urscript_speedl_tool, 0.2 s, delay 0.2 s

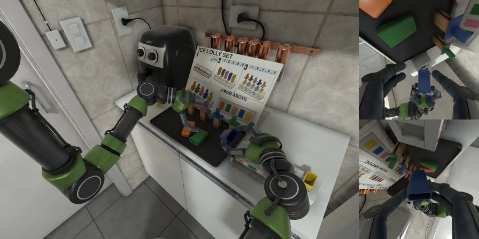R 135 423 379, -44 40 80, -67 45 -59, 41, tips 0 -29 145, 12 29 147, -12 30 146. L 50 445 481, 65 68 -35, 75 -49 44, 53, tips 0 35 145, 12 -35 147, -12 -35 147. Base. Camera 1489, -6 66 75, 100 9 0

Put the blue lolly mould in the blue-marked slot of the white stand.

speedl(in_tool([0.124, -0.078, -0.197, -0.46, 0.79, 0.24]), a=5) # right
rq_move(201) # right
set_thumb([0.000, 0.000, 0.000]) # right
set_index([0.000, 0.000, 0.000]) # right
set_middle([0.000, 0.000, 0.000]) # right
speedl(in_tool([0.066, -0.062, 0.011, 0.66, 0.60, 0.74]), a=5) # left
rq_move(122) # left
set_thumb([0.000, 0.000, 0.000]) # left
set_index([0.000, 0.000, 0.000]) # left
set_middle([0.000, 0.000, 0.000]) # left
set_base([0.000, 0.000, 0.00])
